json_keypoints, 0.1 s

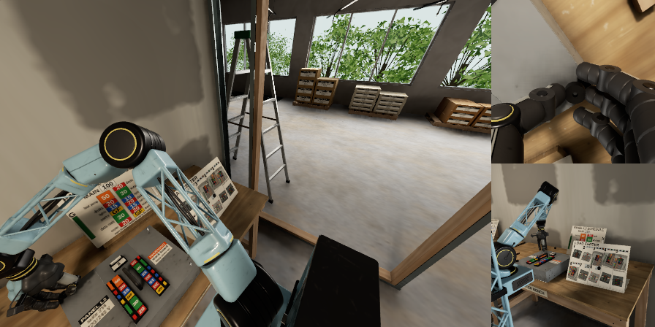R 667 292 115, 0 0 -100, 62 79 0, 20, tips 0 -20 176, 30 12 175, 0 23 179, -30 12 176. Base. Camera -13 128 835, 44 -70 -56, -84 -53 0
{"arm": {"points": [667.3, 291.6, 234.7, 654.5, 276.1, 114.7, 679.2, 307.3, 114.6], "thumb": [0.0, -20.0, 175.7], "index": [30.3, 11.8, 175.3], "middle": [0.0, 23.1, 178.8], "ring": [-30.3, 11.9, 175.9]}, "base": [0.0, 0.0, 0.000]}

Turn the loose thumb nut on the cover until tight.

{"arm": {"points": [667.4, 293.9, 235.0, 656.0, 288.4, 115.0, 678.0, 299.8, 114.9], "thumb": [0.0, -9.1, 171.7], "index": [30.3, 12.8, 176.3], "middle": [0.0, 12.2, 175.7], "ring": [-30.3, 12.9, 175.9]}}
